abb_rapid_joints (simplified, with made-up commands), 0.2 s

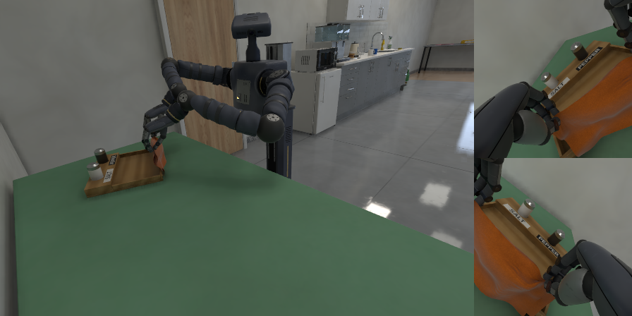R joints 107 21 -110 107 -131 76 -83, 585 -29 113, 24 -5 -97, 97 -1 25, 0, tips 16 42 123, 22 54 127, 4 53 124, -12 47 122, -28 49 109. L joints 67 45 -59 107 48 -66 35, 621 153 115, 24 -5 -97, -90 36 -24, 0, tips 17 -50 121, 21 -66 124, 4 -57 126, -13 -59 122, -28 -60 109. Torso joints 576. Base. Camera 761 1038 444, -44 -79 -43, -85 51 -7
T_ROB_R: MoveAbsJ [107.5,20.8,-109.6,107.1,-131.0,75.9,-82.8], v10, fine, tool0;
T_ROB_R: g_MoveTo 0.0;
T_ROB_R: Set_thumb [15.7,42.5,123.0];
T_ROB_R: Set_index [22.1,54.1,126.7];
T_ROB_R: Set_middle [4.3,52.9,124.0];
T_ROB_R: Set_ring [-12.2,47.2,121.8];
T_ROB_R: Set_little [-27.7,49.3,109.4];
T_ROB_L: MoveAbsJ [66.8,45.1,-59.1,106.6,47.7,-65.8,35.0], v10, fine, tool0;
T_ROB_L: g_MoveTo 0.0;
T_ROB_L: Set_thumb [17.1,-49.6,120.7];
T_ROB_L: Set_index [21.0,-65.7,124.4];
T_ROB_L: Set_middle [4.1,-57.4,125.6];
T_ROB_L: Set_ring [-12.8,-58.5,121.8];
T_ROB_L: Set_little [-28.0,-60.5,109.3];
Set_torso [575.5];
Set_base [0.0,0.0,0.0];

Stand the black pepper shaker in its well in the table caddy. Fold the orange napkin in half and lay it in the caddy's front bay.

T_ROB_R: MoveAbsJ [105.3,20.5,-110.3,100.1,-130.7,70.8,-87.2], v200, fine, tool0;
T_ROB_R: Set_thumb [17.1,56.2,117.5];
T_ROB_R: Set_index [20.0,39.2,120.7];
T_ROB_R: Set_middle [4.7,51.1,123.5];
T_ROB_R: Set_ring [-12.2,48.0,121.8];
T_ROB_R: Set_little [-27.6,49.2,109.4];
T_ROB_L: MoveAbsJ [68.5,40.9,-61.1,97.9,48.5,-62.9,31.6], v200, fine, tool0;
T_ROB_L: Set_thumb [16.9,-56.7,117.5];
T_ROB_L: Set_index [20.8,-60.2,122.7];
T_ROB_L: Set_middle [4.4,-52.0,123.2];
T_ROB_L: Set_ring [-12.8,-58.5,121.9];
T_ROB_L: Set_little [-27.9,-60.4,109.4];
